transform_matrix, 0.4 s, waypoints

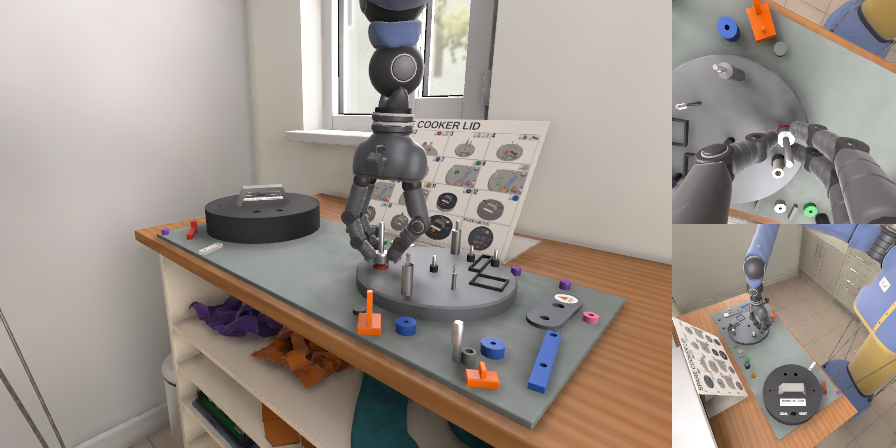R 707 -180 64, -3 4 -100, -60 80 5, 13, tips 0 -19 177, 15 17 178, -15 16 178. Base. Camera 362 -701 278, 43 86 -27, 89 -45 -1
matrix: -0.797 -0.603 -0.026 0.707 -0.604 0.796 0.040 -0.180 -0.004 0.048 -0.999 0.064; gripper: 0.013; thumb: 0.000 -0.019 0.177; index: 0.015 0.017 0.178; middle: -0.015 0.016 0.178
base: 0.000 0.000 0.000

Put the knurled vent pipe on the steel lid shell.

matrix: -0.989 0.148 0.026 0.704 0.150 0.975 0.163 -0.181 -0.002 0.166 -0.986 0.063; gripper: 0.001; thumb: 0.000 -0.010 0.173; index: 0.015 0.008 0.175; middle: -0.015 0.010 0.175
base: 0.000 0.001 0.000
